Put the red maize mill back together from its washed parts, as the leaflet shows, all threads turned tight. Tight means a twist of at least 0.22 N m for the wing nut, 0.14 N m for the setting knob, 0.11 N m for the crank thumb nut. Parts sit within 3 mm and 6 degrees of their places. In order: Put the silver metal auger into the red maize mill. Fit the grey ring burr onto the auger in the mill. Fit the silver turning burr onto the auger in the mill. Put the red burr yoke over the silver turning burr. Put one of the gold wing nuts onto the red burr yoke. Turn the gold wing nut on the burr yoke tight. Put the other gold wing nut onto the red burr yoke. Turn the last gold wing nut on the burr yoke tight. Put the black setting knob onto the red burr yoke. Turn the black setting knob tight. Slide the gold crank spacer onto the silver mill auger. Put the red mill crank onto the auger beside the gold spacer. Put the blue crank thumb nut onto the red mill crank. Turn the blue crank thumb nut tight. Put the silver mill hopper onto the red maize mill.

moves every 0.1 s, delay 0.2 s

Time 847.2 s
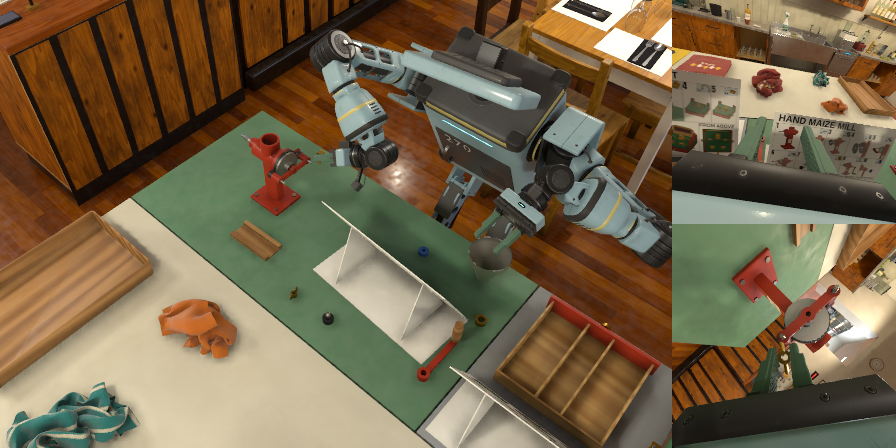C550 R489825584419544540442451436017e499756616 L588788474428540444438499579049e694800487

R494515495
R493516493500499501500
R494514494
R497508497
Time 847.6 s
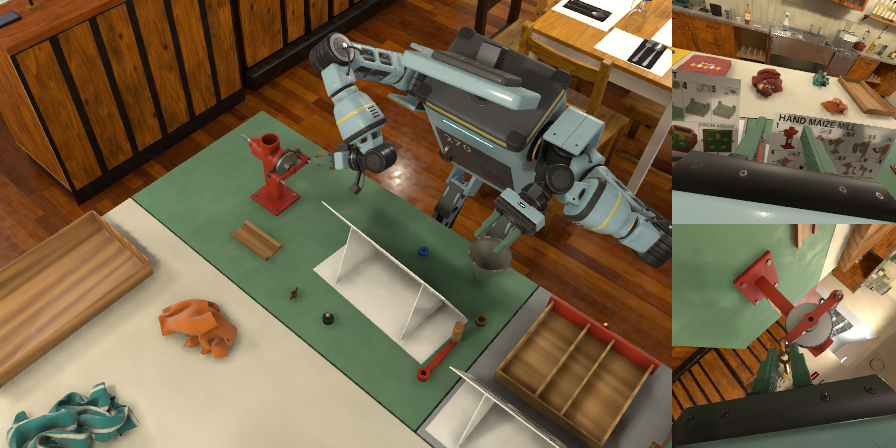C550 R487829582419543540442451435017e498759613 L588788474428540444438499579049e694800487

hold
R500500500
hold
hold
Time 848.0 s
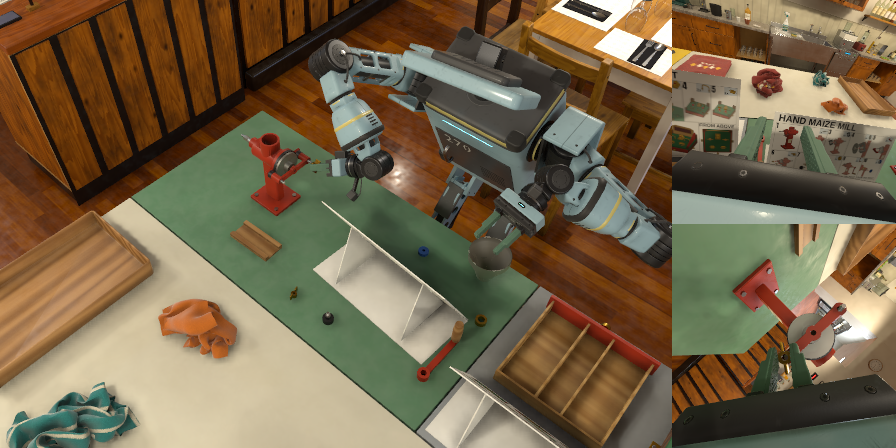C550 R485832581419543539442450435017e498761612 L588788474428540444438499579049e694800487

R500500500501500499500
R500500501
R499499502
R497499503
R496500504
R496500504
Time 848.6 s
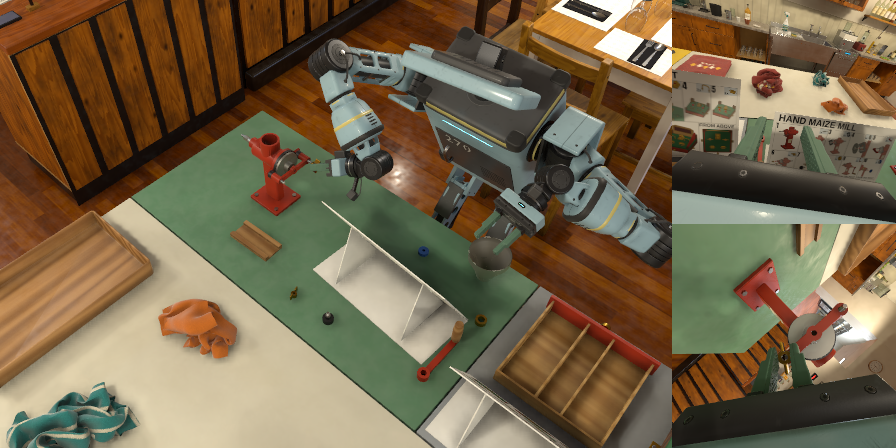C550 R485832582419544539442451435017e498761613 L588788474428540444438499579049e694800487

R496500504
R500500500
hold
hold
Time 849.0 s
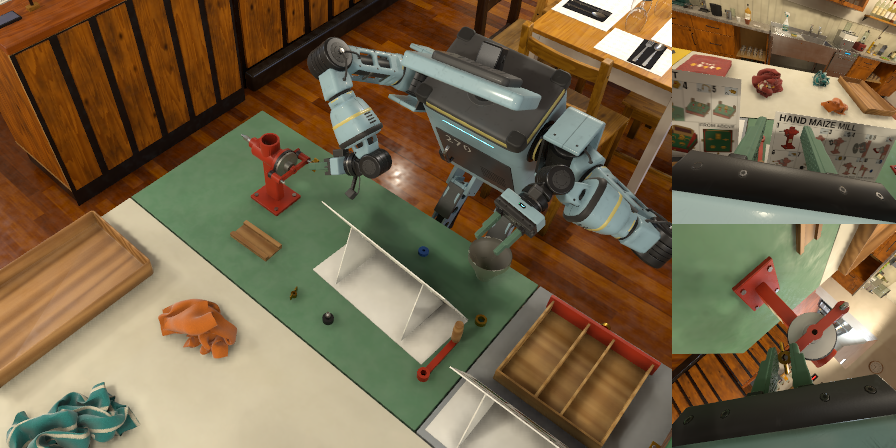C550 R484832583419544539442451435017e497761614 L588788474428540444438499579049e694800487

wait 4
R499500501
R498500502
hold
R498500502500501500500
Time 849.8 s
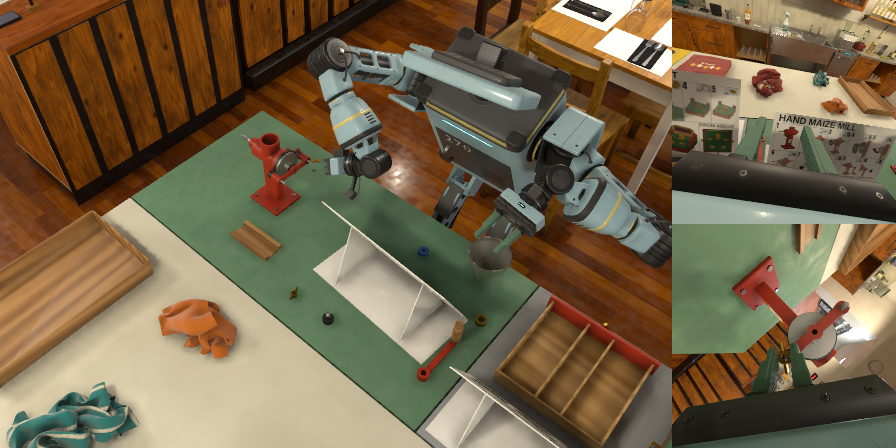C550 R484832583419544539442451435017e497761614 L588788474428540444438499579049e694800487

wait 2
R497501502
hold
R497500502
R497499502
R498500503
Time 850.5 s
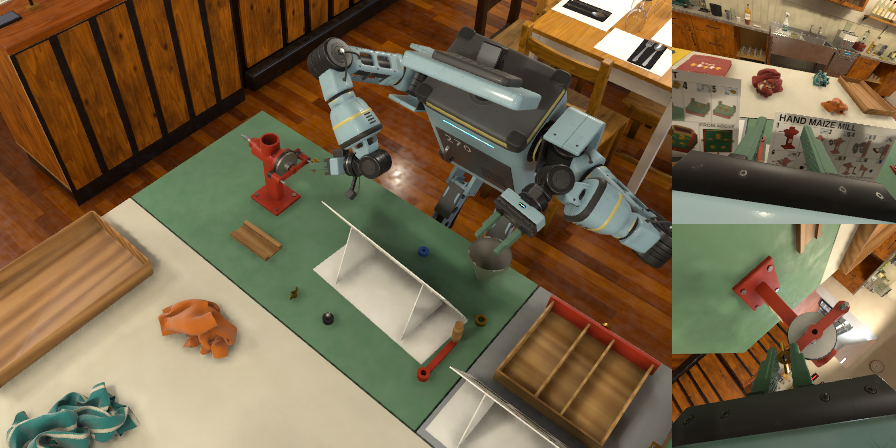C550 R484832583419544540442451435017e497761614 L588788474428540444438499579049e694800487

hold
R499500501
R499499501
R498499501500500500500
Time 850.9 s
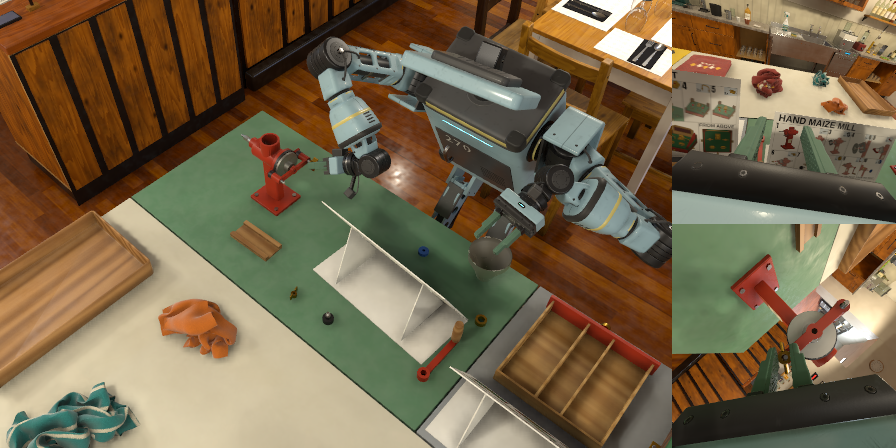C550 R484832583419543540442451435017e497761615 L588788474428540444438499579049e694800487

R498500502
R498500502
R498500502
R497500502
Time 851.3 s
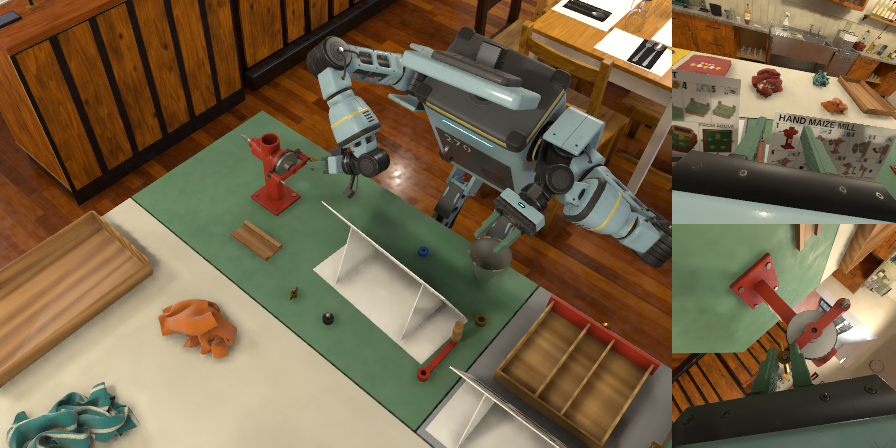C550 R483831584419544540442451435017e497761616 L588788474428540444438499579049e694800487

R497500503
R496500504
hold
hold
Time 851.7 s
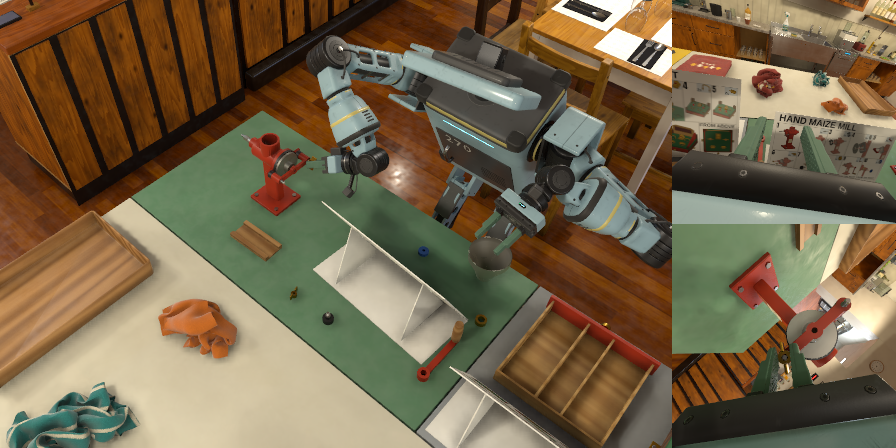C550 R483831584419544539442451435017e496760616 L588788474428540444438499579049e694800488

R496501504500500500500
R496501503
R497501503
R499500501500500500500
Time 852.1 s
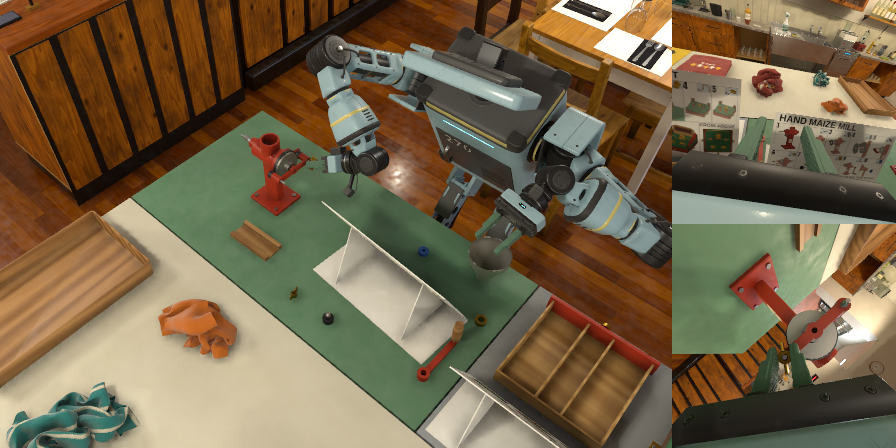C550 R483831584419544539442451435017e496760617 L588788474428540444438499579049e694800487

hold
hold
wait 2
R500500500
hold
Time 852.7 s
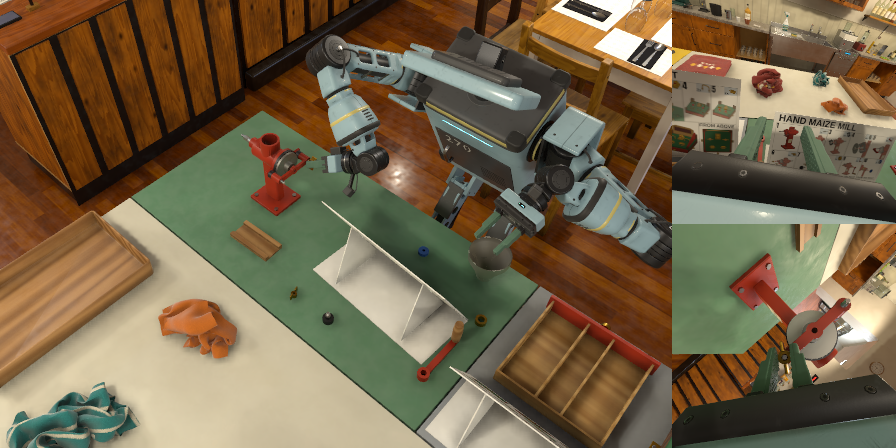C550 R483831584419544539442451435017e496760617 L588788474428540444438499579049e694800487

hold
hold
hold
R500500500500500500527
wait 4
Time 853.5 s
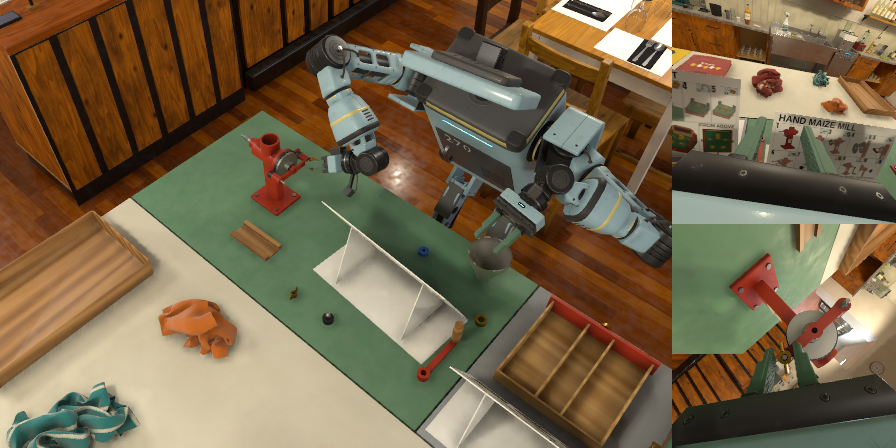C550 R483831584419545539442451435039e496760617 L588788474428540444438499579049e694800487

hold
R499499497
R499497492
R498498490
R498502493
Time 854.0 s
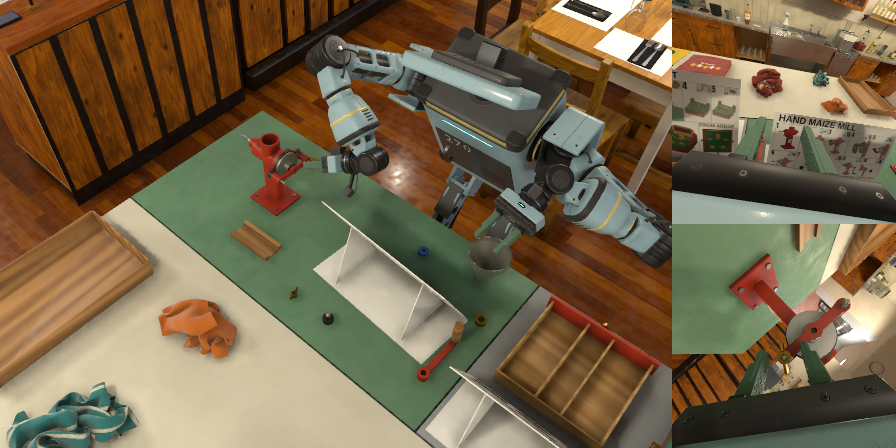C550 R482831583419544539442451435044e497760616 L588788474428540444438499579049e694800487

R495505494
R491506490
R489503488
R490498489
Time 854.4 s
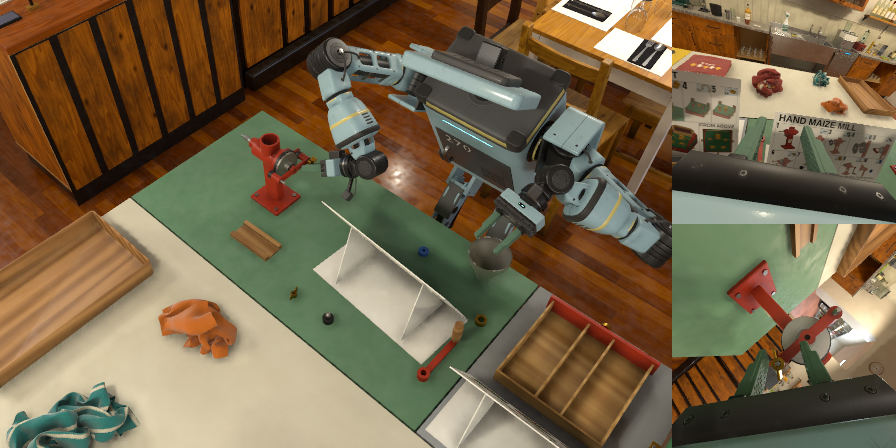C550 R481832579419545539442451435044e497762613 L588788474428540444438499579049e694800487

R492492492
R496485496
R500481501
R504479506
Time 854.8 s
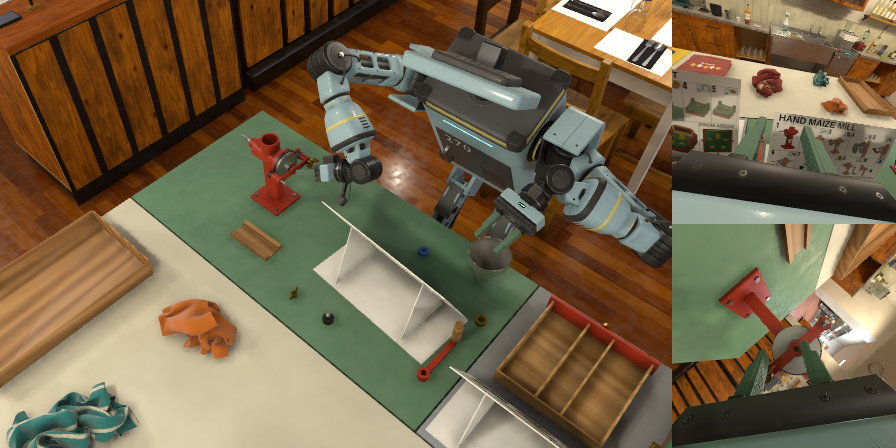C550 R477831575419544539442451435044e497761613 L588788474428540444438499579049e694800487

R507481510
R511487513
R511496514
R510502512
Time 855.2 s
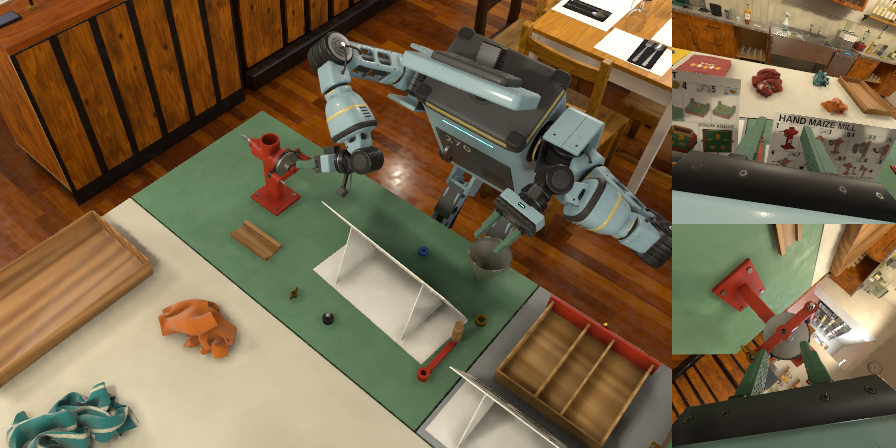C550 R479822578419545538442451435044e498757618 L588788474428540444438499579049e694800487

R507509509
R505515505
R500519500e499508490
R496521495
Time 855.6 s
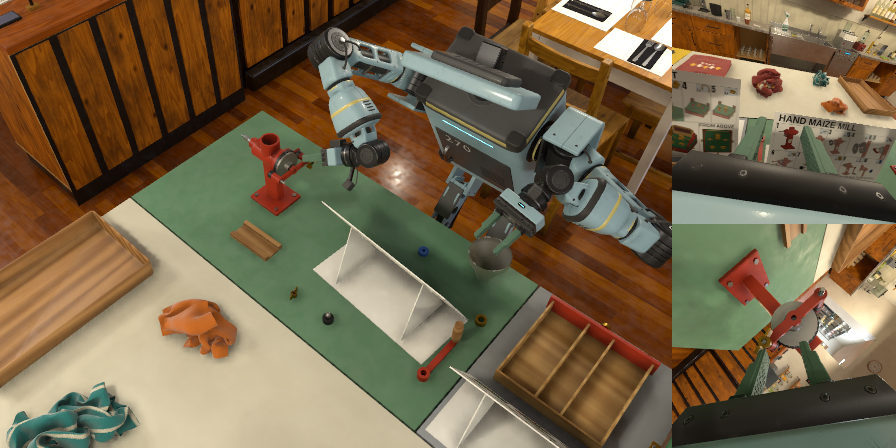C550 R483824582419544538442451435043e497758618 L588788474428540444438499579049e694800487

R491519490
R488514487
R488505487
R490498489
